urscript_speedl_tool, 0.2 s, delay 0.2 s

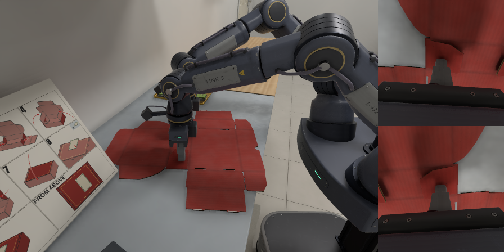R -19 443 704, 0 100 0, 8 0 100, 0. L -31 443 551, 0 100 0, 8 0 100, 0. Base. Camera 468, -1 53 85, 100 2 0

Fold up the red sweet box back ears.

speedl(in_tool([-0.008, 0.015, -0.041, 0.00, 0.00, 0.00]), a=5) # right
rq_move(255) # right
speedl(in_tool([-0.009, -0.012, -0.044, 0.00, 0.00, 0.00]), a=5) # left
rq_move(255) # left
set_base([0.000, 0.000, 0.00])
